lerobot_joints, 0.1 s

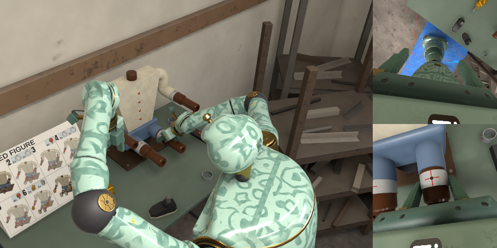R joints 77 76 -97 98 52 -50 -97, 529 -500 114, 62 -22 -75, -33 -94 0, 57. L joints 139 21 -96 83 -97 131 -162, 403 83 512, 0 0 -100, 0 -100 0, 110. Torso joints 391. Base. Camera -102 740 1268, 31 -73 -61, -91 -41 2
{"right_j1.pos": 77.2, "right_j2.pos": 75.7, "right_j3.pos": -97.4, "right_j4.pos": 98.3, "right_j5.pos": 52.3, "right_j6.pos": -50.2, "right_j7.pos": -96.9, "right_grip.pos": 52, "left_j1.pos": 138.8, "left_j2.pos": 20.6, "left_j3.pos": -96.1, "left_j4.pos": 83.2, "left_j5.pos": -97.4, "left_j6.pos": 131.1, "left_j7.pos": -162.2, "left_grip.pos": 100, "t1.pos": 391.2, "forward.pos": 0.0, "left.pos": 0.0, "turn_left.pos": 0.0}

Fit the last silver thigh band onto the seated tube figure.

{"right_j1.pos": 77.3, "right_j2.pos": 74.6, "right_j3.pos": -97.2, "right_j4.pos": 96.3, "right_j5.pos": 53.1, "right_j6.pos": -49.5, "right_j7.pos": -98.3, "right_grip.pos": 43, "left_j1.pos": 138.8, "left_j2.pos": 20.5, "left_j3.pos": -96.1, "left_j4.pos": 83.1, "left_j5.pos": -97.4, "left_j6.pos": 131.1, "left_j7.pos": -162.2, "left_grip.pos": 100, "t1.pos": 391.2, "forward.pos": 0.0, "left.pos": 0.0, "turn_left.pos": 0.0}
